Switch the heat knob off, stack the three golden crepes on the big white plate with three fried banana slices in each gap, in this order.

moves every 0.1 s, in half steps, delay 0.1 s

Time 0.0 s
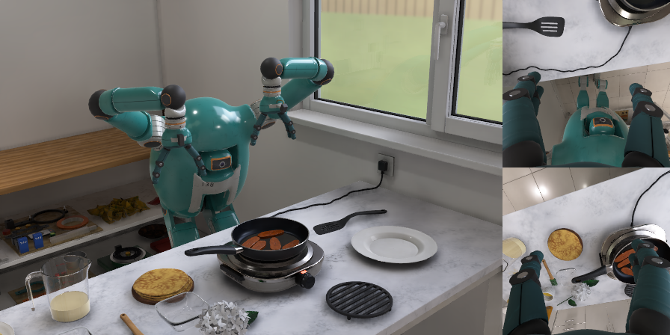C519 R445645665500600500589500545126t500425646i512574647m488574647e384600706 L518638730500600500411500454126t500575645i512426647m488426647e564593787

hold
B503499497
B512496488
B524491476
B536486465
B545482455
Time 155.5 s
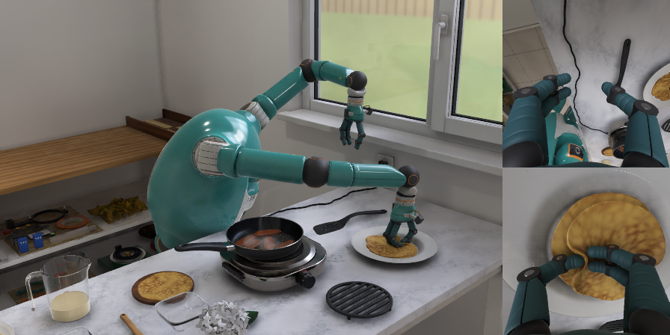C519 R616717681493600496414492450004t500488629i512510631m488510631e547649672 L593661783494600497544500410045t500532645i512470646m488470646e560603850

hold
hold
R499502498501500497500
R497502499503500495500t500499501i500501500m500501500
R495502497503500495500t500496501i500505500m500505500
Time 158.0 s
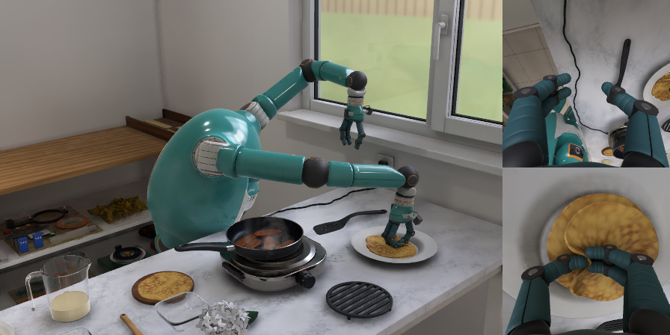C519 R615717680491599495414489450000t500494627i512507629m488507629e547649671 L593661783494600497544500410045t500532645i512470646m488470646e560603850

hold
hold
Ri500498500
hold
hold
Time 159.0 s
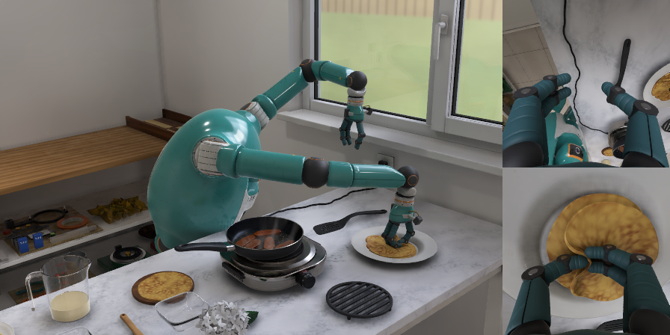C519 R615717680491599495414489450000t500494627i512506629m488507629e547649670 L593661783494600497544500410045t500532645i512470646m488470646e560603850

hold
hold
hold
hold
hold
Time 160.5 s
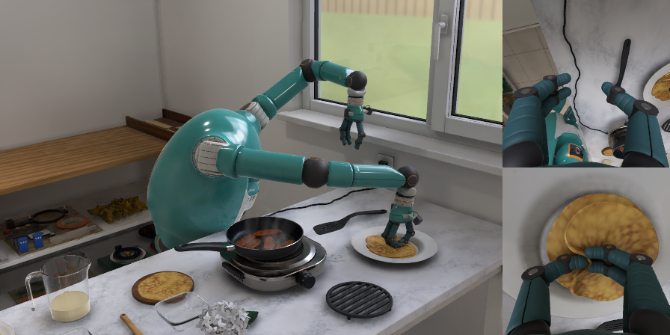C519 R615717680491599495414489450000t500494627i512506629m488507629e547649670 L593661783494600497544500410045t500532645i512470646m488470646e560603850

hold
hold
hold
hold
hold
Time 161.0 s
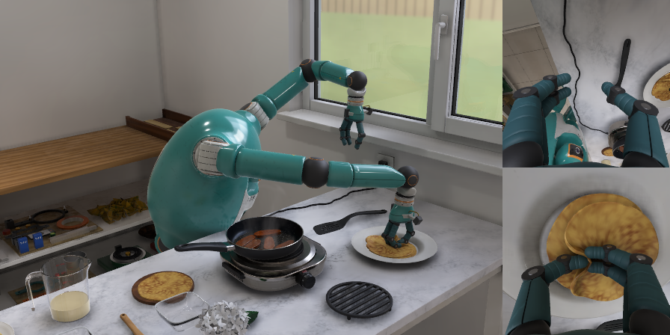C519 R615717680491599495414489450000t500494627i512506629m488507629e547649670 L593661783494600497544500410045t500532645i512470646m488470646e560603850

hold
hold
R500478500
R500458500
R500448500
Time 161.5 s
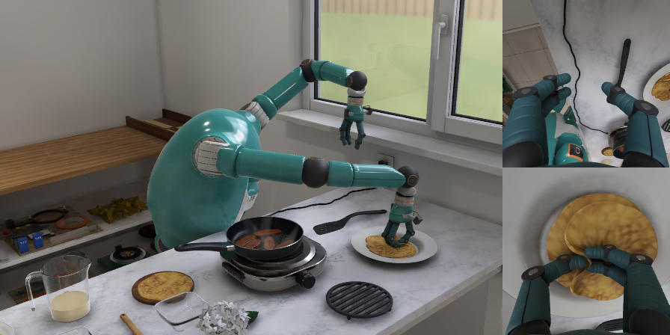C519 R615714680491599495414490450000t500494627i512506629m488507629e547646670 L593661783494600497544500410045t500532645i512470646m488470646e560603850

R497448497
R492440496499500503500
R487432492497500505500
R480424490497500505500
R475420487
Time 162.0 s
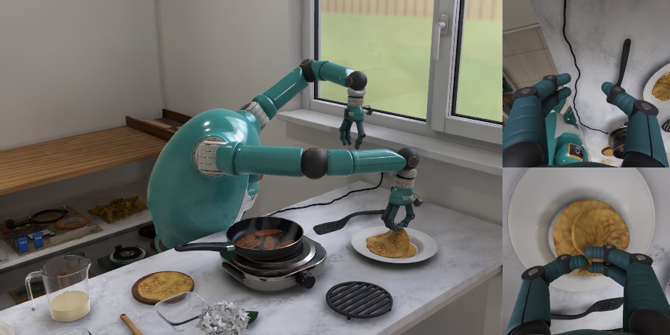C519 R613700679489599494414488450000t500494627i512506629m488507629e546640667 L593661783494600497544500410045t500532645i512470646m488470646e560603850

R469414483
R466408480
R469400481
R472398486499498503500
R474410498496486506500
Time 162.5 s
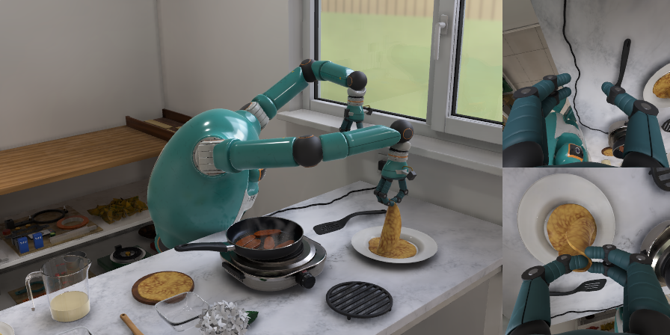C519 R605676674489599493414487450000t500494627i512506629m488507629e540627658 L593661783494600497544500410045t500532645i512470646m488470646e560603850

R475426508492472507500e490444514 Le500500500
R477436512490466508500e490436520
R477442514490464508500e488440521
R478446516490464508500e487442523
R478448516488464508500e485446524
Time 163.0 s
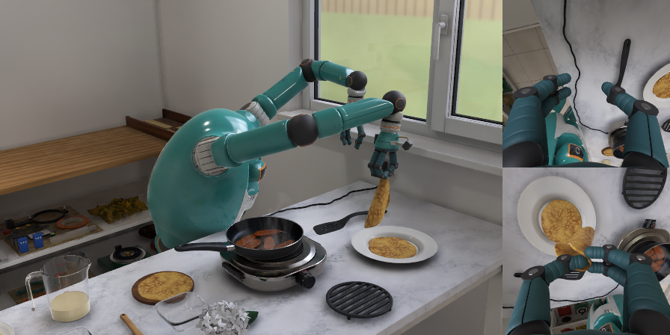C519 R598654676486597482432477430000t500494627i512506629m488507629e536608663 L593661783494600497544500410045t500532645i512470646m488470646e560603850

R480446515488464508500e483448526
R478448516490464508500t500503499e478446524
R477446514490466508500e476448523
R477446514490466508500m500498499e479458519
R477448514490464508500i500498499
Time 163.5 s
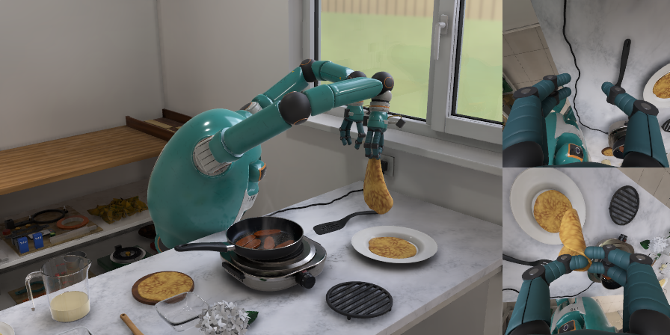C519 R592639679488594467460465415000t500494627i512506629m488507629e530595669 L593661783494600497544500410045t500532645i512470646m488470646e560603850

R479448513490464508500m500497499
R481450513490468508500
R483458512491472505500
R490474508495484504500
hold
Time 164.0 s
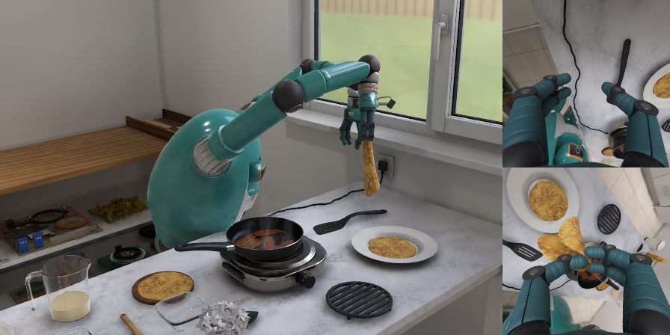C519 R587628682494590457487457411000t500494628i512506629m488507629e527589671 L593661783494600497544500410045t500532645i512470646m488470646e560603850

R500500500500500500500
hold
hold
hold
hold
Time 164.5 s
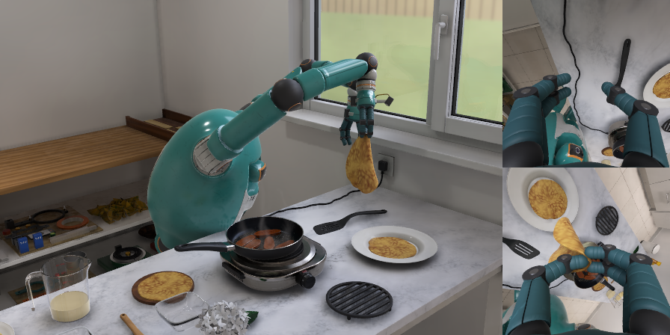C519 R586627683495590456489456411000t500494628i512506629m488507629e527589671 L593661783494600497544500410045t500532645i512470646m488470646e560603850

hold
hold
hold
B500500497
B499499491
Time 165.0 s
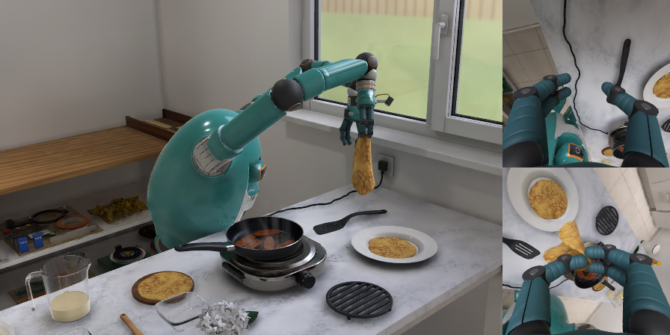C519 R586627683494590456489456411000t500494628i512506629m488507629e526589671 L593661783494600497544500410045t500532645i512470646m488470646e560603849

B499499483
B498498474
B497498466
B496497458
B496497451
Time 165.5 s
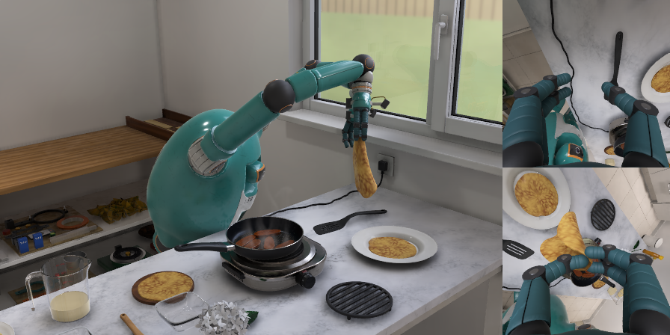C519 R578627671490590457481456412000t500494628i512506629m488507629e515589664 L594661771493600498536500407045t500532645i512470646m488470646e567603838

B496496444
B495496438
B495496433
B494496429
B494495425
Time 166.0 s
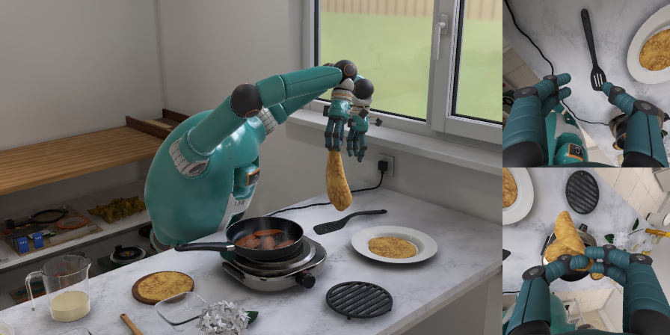C519 R552627647481590460461456419000t500494628i512506629m488507629e488589654 L590661740493600499514500401045t500532645i512470646m488470646e580603810

B494495421
B493495419
B493495418
B493495417
B493495417
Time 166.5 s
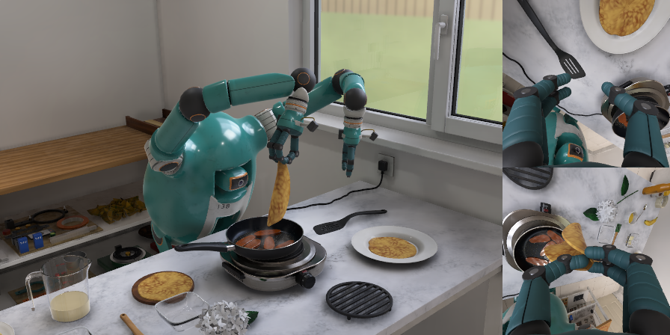C519 R510627625470590468439456434000t500494628i512506629m488507629e451589650 L574661702493600502484500401045t500532645i512470646m488470646e586603772

B493495418
R500500500 B494495421
B494495424
B494495427
B495496432
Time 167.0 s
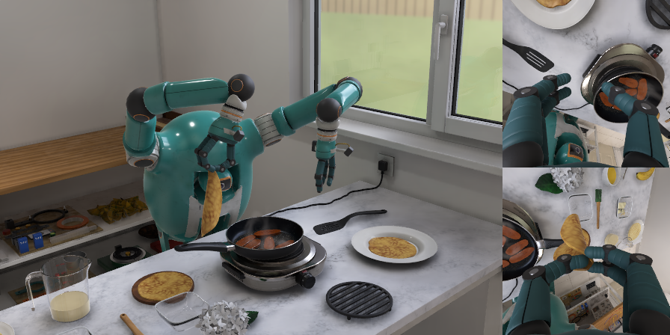C519 R468627616463590477423456453000t500494628i512506629m488507629e422589656 L551661674494600503458500409045t500532645i512470646m488470646e582603741

B495496437
B495497443
B496497449
B497497456
B497497464
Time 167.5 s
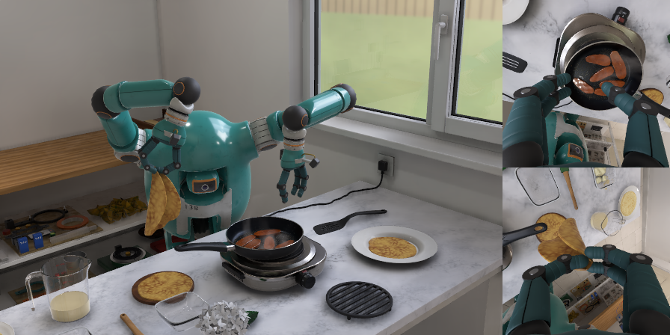C519 R430627619458590487414456473000t500494628i512506629m488507629e393589669 L524661654495600505437500423045t500532645i512470646m488470646e570603710

B498498472
B498499480
B499499488
hold
hold
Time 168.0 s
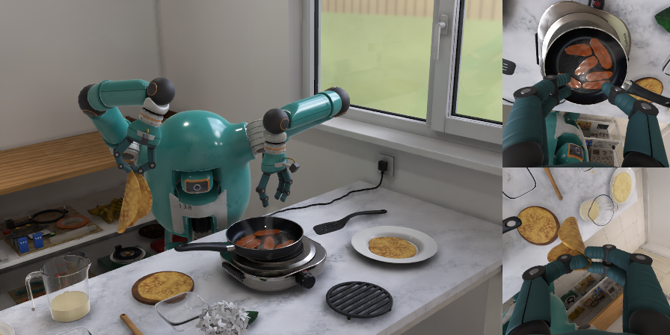C519 R418627622457590490412456480000t500494628i512506629m488507629e386589674 L514661649495600505431500428045t500532645i512470646m488470646e565603703

hold
hold
hold
hold
hold
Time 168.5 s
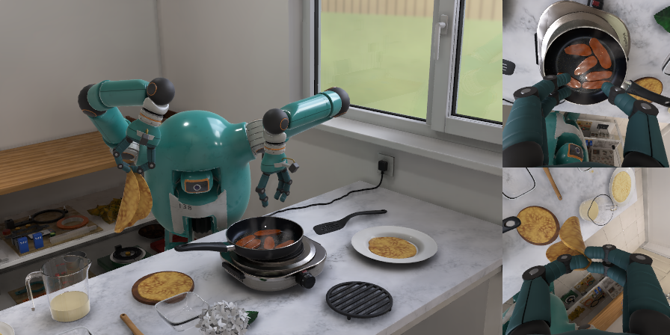C519 R417627622457590490412456480000t500494628i512506629m488507629e386589674 L514661649495600505431500428045t500532645i512470646m488470646e565603703

hold
hold
hold
hold
hold
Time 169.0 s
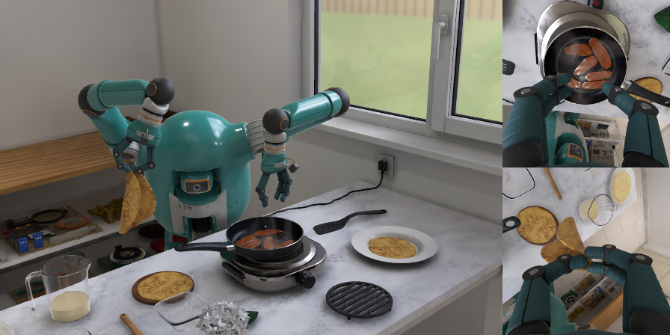C519 R417627622457590490412456480000t500494628i512506629m488507629e386589674 L514661649495600505431500428045t500532645i512470646m488470646e565603703

R499504496497490499500
R498508492497480497500
R494512489496474495500
R495514485494468494500
R494516483493464492500
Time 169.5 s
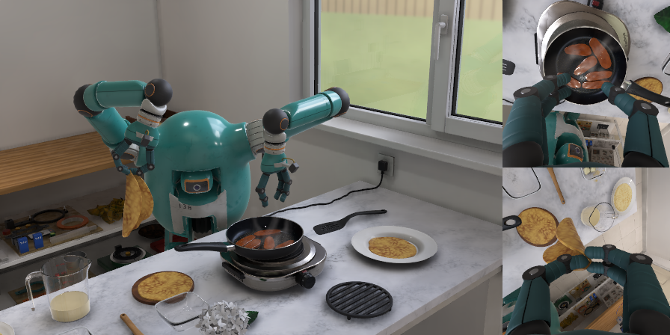C519 R417628620460590483415457471000t500494628i512506629m488507629e382589674 L514661649495600505431500428045t500532645i512470646m488470646e565603703

R495516485493464492500
R493516485494466494500
R493518483494466494500
R494520483493464492500
R493526483495464491500
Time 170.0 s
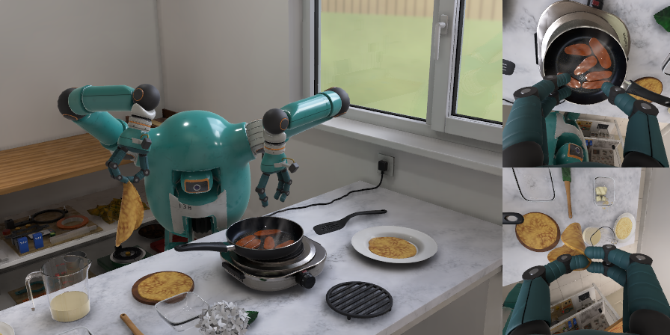C519 R416633614476591465427460445000t500494628i512506629m488507629e366593675 L514661649495600505431500428045t500532645i512470646m488470646e565603703

R490554482498470492500e454526502
R490580482499478492500e459534497
R491596484504486492500e469540489
R492598490506494494500e481538485
R501588502
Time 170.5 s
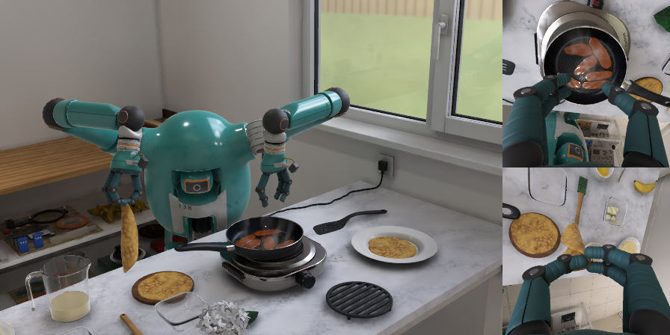C519 R413652610491592461438464430000t500494628i512506629m488507629e357602674 L514661649495600505431500428045t500532645i512470646m488470646e565603703

R511574515501500497500
R520566529
R527560538502500499500
R533556542
R533554544
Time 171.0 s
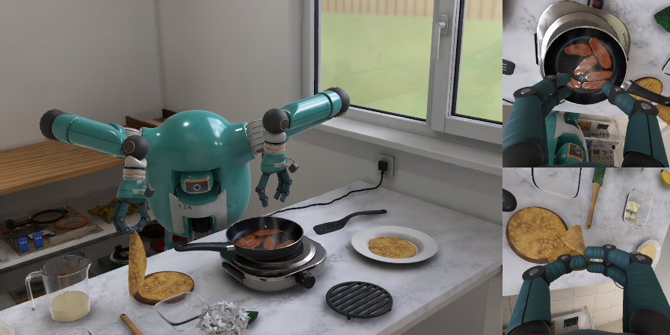C519 R418672616492593463438466429000t500494628i512506629m488507629e357607671 L514661649495600505431500428045t500532645i512470646m488470646e565603703

R534556546e521506487
R534560548
R533560544
R532564540
R528562535
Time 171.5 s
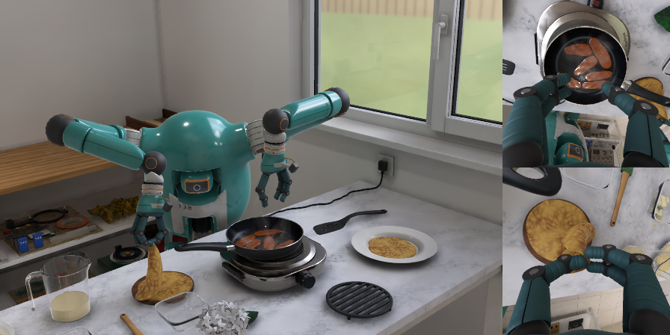C519 R427687628492592463438466429000t500494628i512506629m488507629e364611666 L514661649495600505431500428045t500532645i512470646m488470646e565603703

R523560532
R519558527
R518554524e526522483
R515548520e525520486
R511540515e522518489
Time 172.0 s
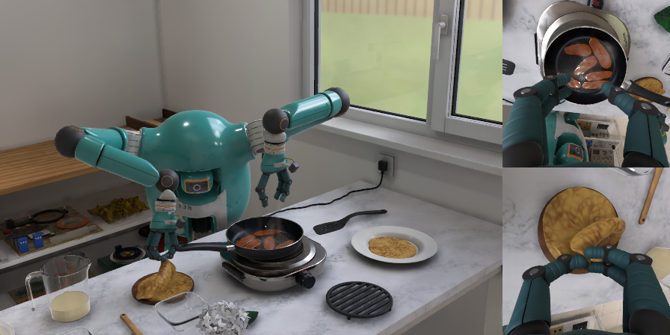C519 R433703635492592463438466429000t500494628i512506629m488507629e371618661 L514661649495600505431500428045t500532645i512470646m488470646e565602703

R509540514
R508532510i500498499
R504522507t500499500i500501500m500501500
Rt500491501i500508501m500507501
Rt500486502i500512501m500512501
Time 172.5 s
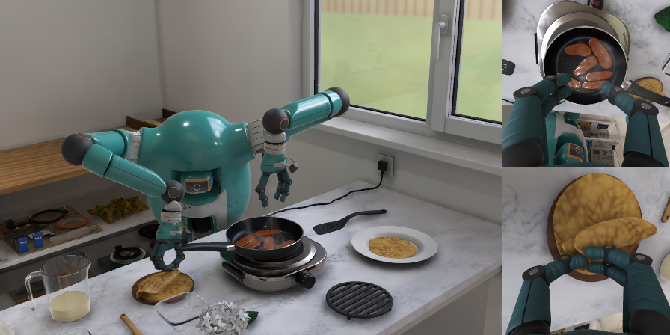C519 R436711638492593463438466429000t500493628i512507630m488507630e374622659 L514661649495600505431500428045t500532645i512470646m488470646e565603703

Ri500511501
Rt500493501
hold
hold
hold
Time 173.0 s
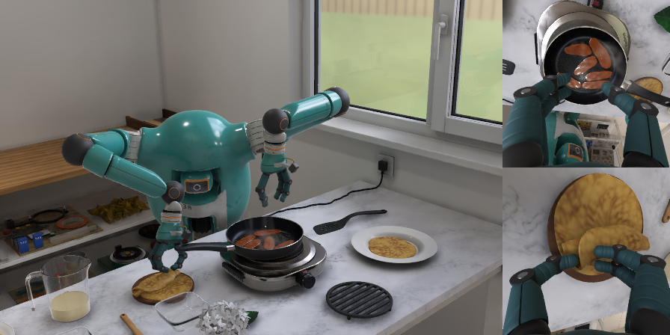C519 R435711638492593463438466429021t500480630i512518631m488519630e374622659 L514661649495600505431500428045t500532645i512470646m488470646e565603703

hold
hold
hold
R508494510t500493500i500508500m500508500
R516486522t500497500i500503500m500503500
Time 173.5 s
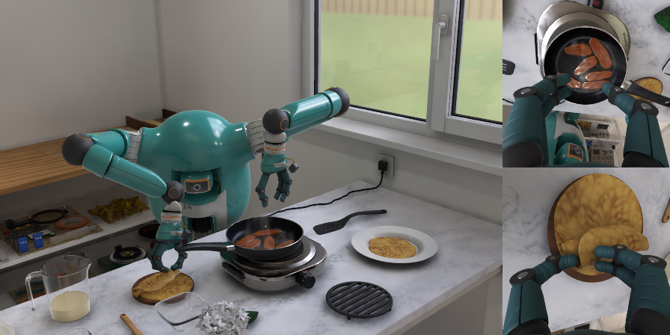C519 R435711638492593463438466429022t500480630i512519631m488519631e374622659 L514661649495600505431500428045t500532645i512470646m488470646e565603703

R517474526506500500500t500490500i500510500m500510500
R511462526513500502500t500490501i500510501m500510501
R502442527521500501500
R499428528528498501500m500505501
R498428526530498501500
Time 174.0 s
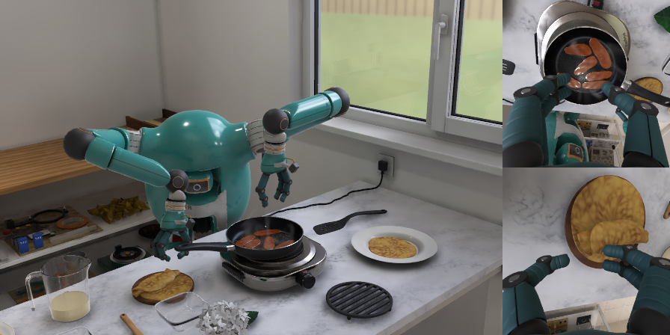C519 R438703645492595471438472427046t500468630i512531632m488531631e375617660 L514661649495600505431500428045t500532645i512470646m488470646e565603703

R499438521527498500500
R498464513517498501500
R499488504
hold
hold
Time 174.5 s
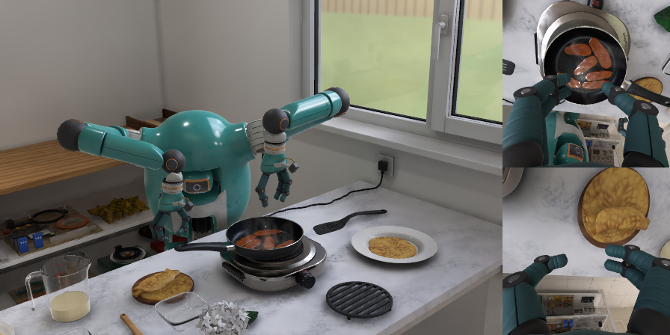C519 R438690650491599489440486421050t500466631i512533632m488533632e371612663 L514661649495600505431500428045t500532645i512470646m488470646e565603703

hold
hold
Lt500502501i500498501m500498501
Lt500513504i500488503m500488503
Lt500526504i500477503m500472503
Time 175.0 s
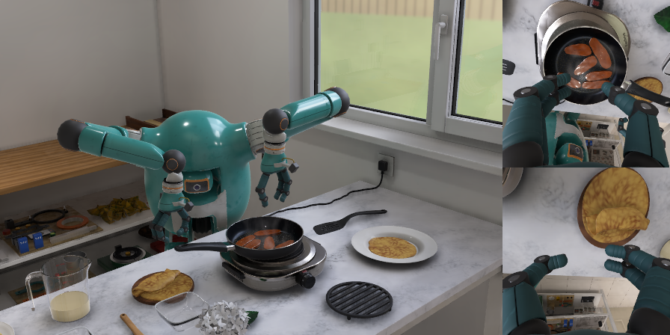C519 R438690650491599489440486422050t500466631i512533632m488533632e371612663 L514661649495600505431500428046t500532645i512469647m488469647e565603703

Lt500535500i500464500m500467501
Lt500528497i500467497m500469497
hold
Lt500508498
Lt500505499
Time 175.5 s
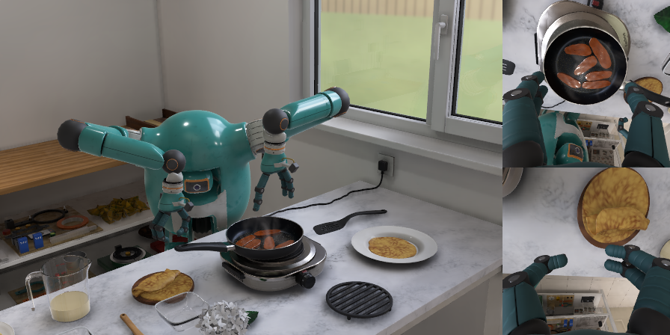C519 R438690650491599489440486422050t500466631i512533632m488533632e371612663 L514661649495600505431500428124t500570647i512429647m488430648e565603703

Lt500504499
hold
R502492499500498500500t500497506i500508511m500509511e504486505 L516502510500494500500t500491500i500508500m500508500
R508476499498490501500t500488514i500509513m500509513e506480506 L542504526500484500500t500487500i500512500m500512500
R515460501496484501500t500489513 L566506542500476500500i500511500m500511500
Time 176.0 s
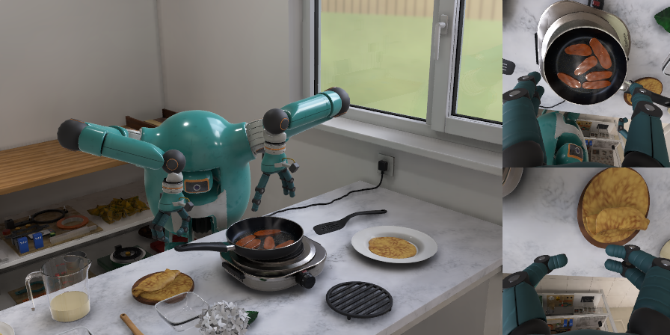C519 R438689650492599489441486421057t500464634i512538638m488538638e372610664 L516661650495600505433500426122t500570646i512431647m488432647e569604707

R519454500496480501500i500506506m500506506 L579508550500472500500t500492499i500511499m500510499
R519452500496480501500m500504503 L585510554500470500500t500493500i500511500m500511500
R517450501496480501500 L587510554500470500500t500494500i500511500m500511500
R519450500496478501500t500499500 L587512554500468500500t500494500i500512500m500512500
R522452497496478501500 L585514554502468499500t500493500i500512496m500511496
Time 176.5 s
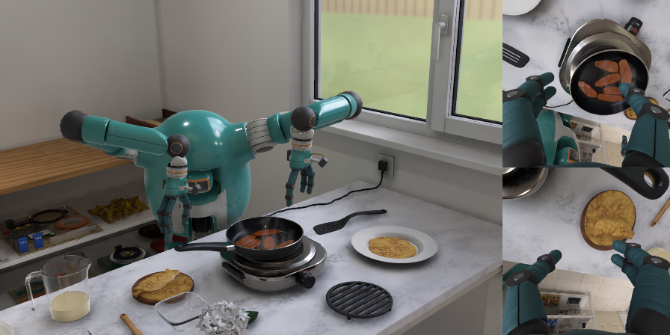C519 R443676650493598484457482412075t500454645i512546647m488546647e374605666 L538664664493600503456500410091t500557646i512449647m488449647e582613728

R527460493496480501500 L582522553502468499500t500492500i500512492m500512492
R532468489496480501500 L579532554500468500500t500492500i500513485m500513485
R538478488496480501500e532490500 L575542556500470500500t500491497i500511488m500511488e516552581
R545488483496480501500e537494498 L570550555502472499500t500491493i500510492m500510492e510550577
R550496480496480501500 L563558551502472499500t500491490i500503497m500503497e503546575
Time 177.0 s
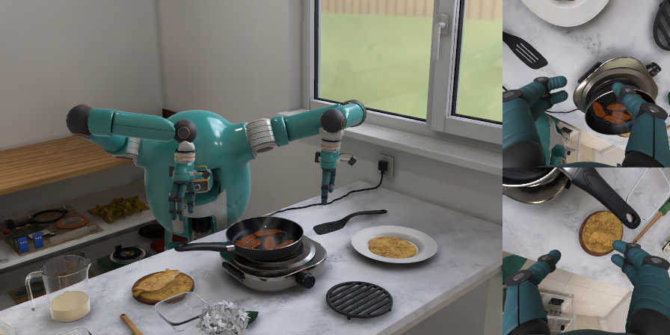C519 R451667648495598479475479406076t500453646i512546647m488546647e381602666 L560672679492600501484500401058t500545644i512469632m488469632e587627751

R553502476496480501500 L558566550499472498500t500488486i500504499m500503499e497544575
R555506476496480499500 L556570549499472498500t500489490m500502500e493540568
R555508476496482499500 L556570549500472500500t500491494
R551506475496484501500 L553564546500474500500t500502504m500502499
R546508479496484501500 L548560543500478500500t500506504m500501500
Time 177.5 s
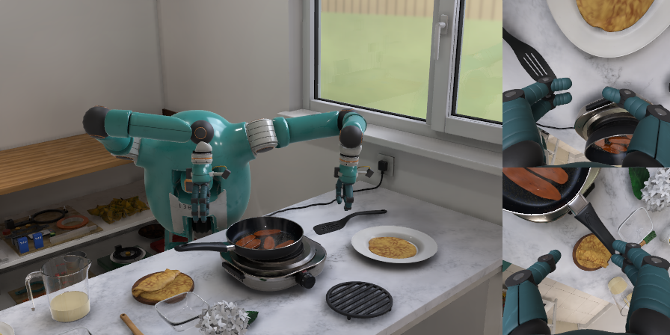C519 R466668641498597476492476403076t500453646i512546647m488546647e394605663 L576690693493600499510500401038t500529630i512474631m488473631e585636769

R533504485496488499500 L533542531499484498500t500501499
R515502493 L516518516t500497496
hold
R500500500500500500500 Lt500498499
R500500500 Lt500497500
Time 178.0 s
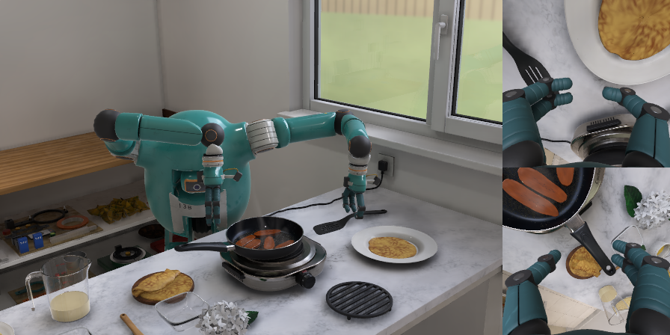C519 R472669638500596474499474404076t500453646i512546647m488546647e398606663 L581697698493600498519499402039t500530630i512474630m488474631e583638774

hold
B500500505
B500500517
B500500534
B500500550
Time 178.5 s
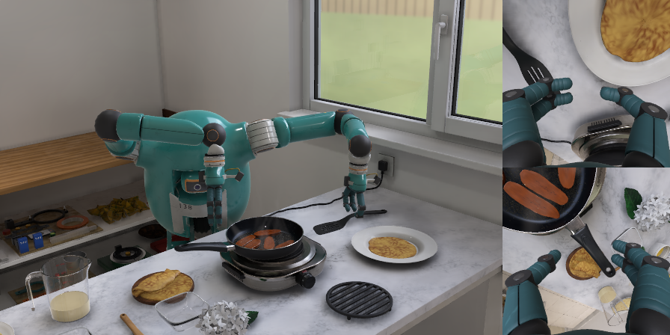C519 R474669639500596474501474404076t500453646i512546647m488546647e400606662 L583697701494600498521500402036t500527630i512474630m488474631e583638777

B500500561
B500500564
B500500562
B500500553
B500500539
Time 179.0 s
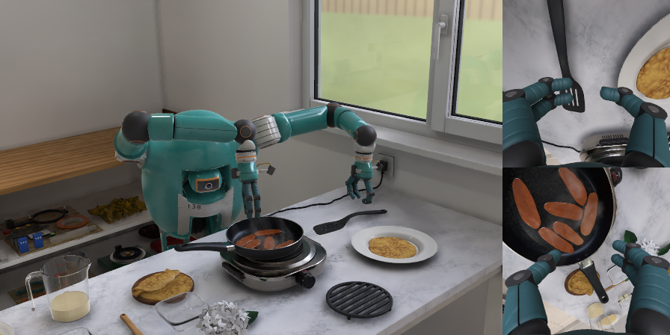C519 R502669649506596474523474406076t500453646i512546647m488546647e427606653 L593697734494600496544499410036t500527630i512474630m488474631e575638810

B500500522
L499500498
hold
hold
hold
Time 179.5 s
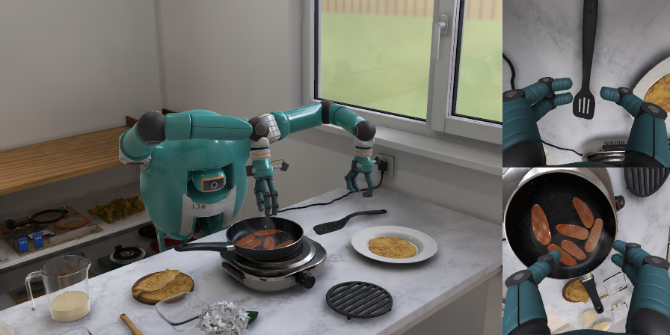C519 R509669652508596475529474408076t500453646i512546647m488546647e431606652 L594697742494600496549499413036t500527630i512474630m488474631e573638815

hold
R500526500 L500528500e501484497
R500552500 L500556500e503466495
R500564500 L502568499e508460485
R500564500 L502568499e512464477
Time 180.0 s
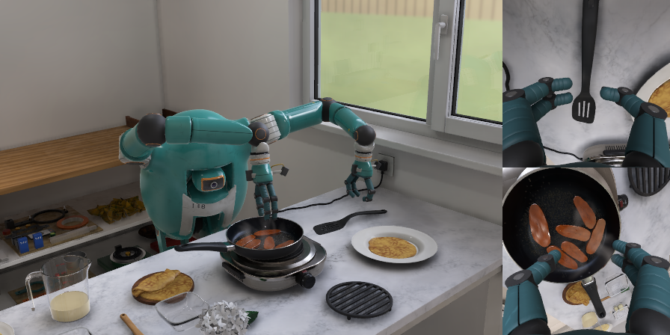C519 R509674652508596475529474408076t500453646i512546647m488546647e432608651 L594703742494600496549500413036t500527630i512474630m488474631e573634814

R501562502 L502568499
R501558502 L502562499500502500500
R501536502 L500538500
L500512500500500500500
hold
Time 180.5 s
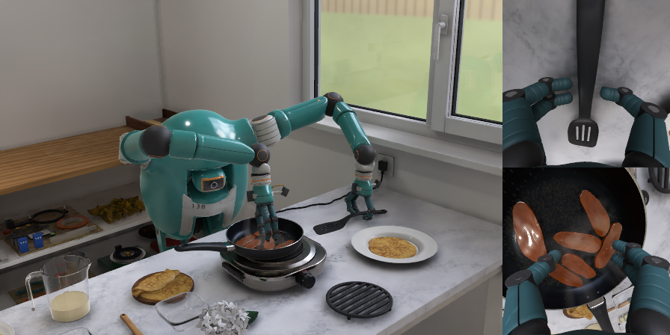C519 R509689652508596475529474408076t500453646i512546647m488546647e434615649 L595719742494600497548500412036t500527630i512474630m488474631e577629808

hold
L500500500
hold
hold
hold
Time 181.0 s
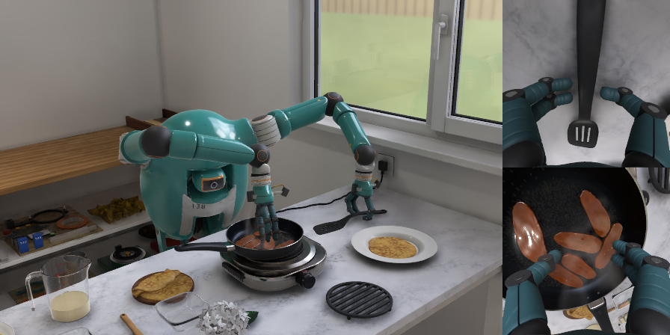C519 R509689652508596475529474408076t500453646i512546647m488546647e434615649 L595719742494600497548500412036t500527630i512474630m488474631e577629808

hold
hold
hold
hold
hold
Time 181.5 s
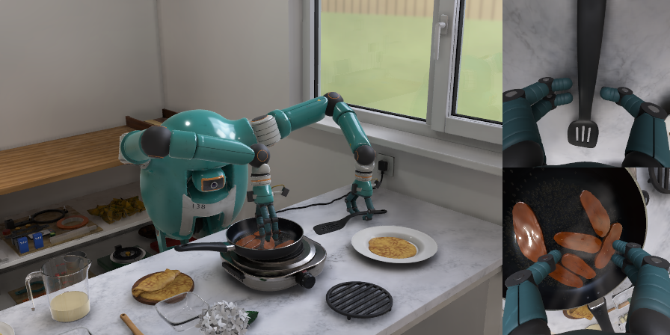C519 R509689652508596475529474408076t500453646i512546647m488546647e434615649 L595719742494600497548500412036t500527630i512474630m488474631e577629808

L500504500
L500508500
L500510500
L500510500
L500510500e505488488
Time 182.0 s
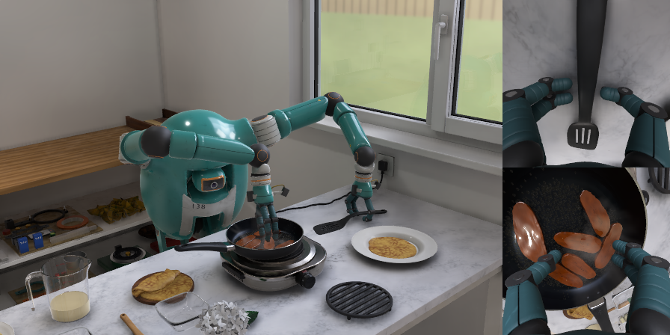C519 R509689652508596475529474408076t500453646i512546647m488546647e434615649 L595721742494600497548500412036t500527630i512474630m488474631e578628807

L500500500e500500500
L500498500
Li500499501
hold
hold
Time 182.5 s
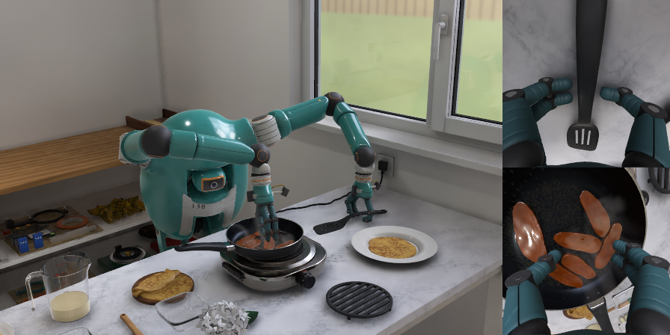C519 R509689652508596475529474408076t500453646i512546647m488546647e434615649 L595721742494600497548500412036t500527630i512474630m488474631e578628807

hold
L500484500
L500470500
L500478500
hold
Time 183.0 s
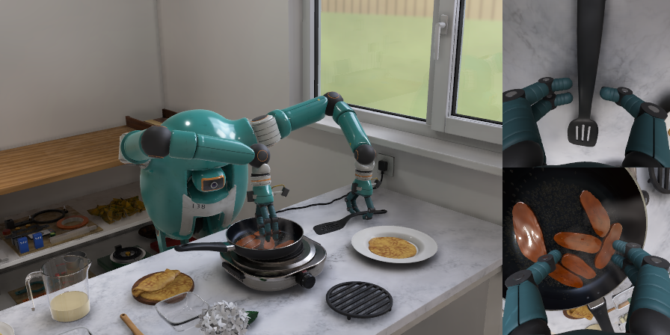C519 R509689652508596475529474408076t500453646i512546647m488546647e434615649 L595717742494600497548500412036t500527630i512474631m488474631e576628809

L500500500
hold
hold
hold
hold
